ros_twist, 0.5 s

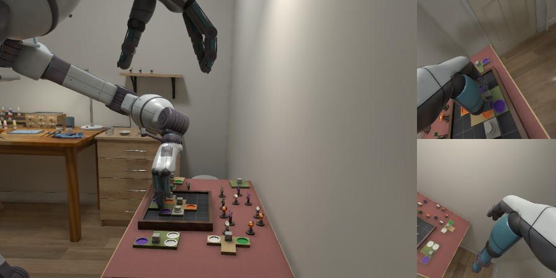R 653 -234 1214, 0 0 -100, 100 0 0, 119, tips 21 -14 152, 30 130 154, 6 130 155. L 603 72 827, 0 -2 -100, -3 100 -2, 12, tips 22 -35 153, 23 -82 155, 9 -54 92. Base. Camera 726 -764 1181, 1 98 -19, 100 -1 3

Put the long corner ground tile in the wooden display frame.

right_twist: {linear: {x: 0.000, y: 0.000, z: 0.000}, angular: {x: 0.00, y: 0.00, z: 0.00}}
right_gripper: {position: 0.119}
right_thumb: {thumb_x: 0.000, thumb_y: 0.000, thumb_z: 0.000}
right_index: {index_x: 0.000, index_y: 0.000, index_z: 0.000}
right_middle: {middle_x: 0.000, middle_y: 0.000, middle_z: 0.000}
left_twist: {linear: {x: -0.001, y: 0.000, z: 0.077}, angular: {x: 0.00, y: 0.00, z: 0.00}}
left_gripper: {position: 0.013}
left_thumb: {thumb_x: 0.000, thumb_y: 0.000, thumb_z: 0.000}
left_index: {index_x: 0.000, index_y: 0.000, index_z: 0.000}
left_middle: {middle_x: 0.000, middle_y: 0.000, middle_z: 0.000}
cmd_vel: {linear: {x: 0.000, y: 0.000}, angular: {z: 0.000}}
